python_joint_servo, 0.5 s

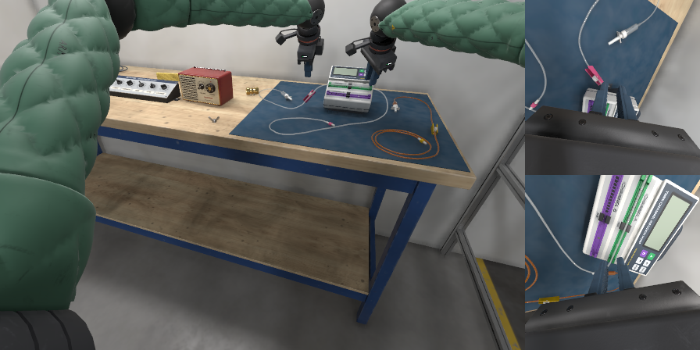R joints 108 2 -105 52 -87 67 -82, 1067 136 1023, 50 9 -86, 61 67 42, 17. L joints 121 37 -121 76 95 -63 -44, 1027 337 1036, 50 8 -86, 85 14 50, 17. Torso joints 481. Camera 141 45 1257, 72 38 -58, 47 -88 0
right.servo_j([1.890, 0.042, -1.826, 0.909, -1.525, 1.161, -1.433])
right.gripper.move(0.017)
left.servo_j([2.112, 0.652, -2.115, 1.327, 1.650, -1.098, -0.763])
left.gripper.move(0.017)
torso.move(0.481)

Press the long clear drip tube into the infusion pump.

right.servo_j([1.871, -0.048, -1.811, 0.826, -1.539, 1.178, -2.268])
left.servo_j([2.149, 0.716, -2.122, 1.355, 1.657, -1.117, -0.807])
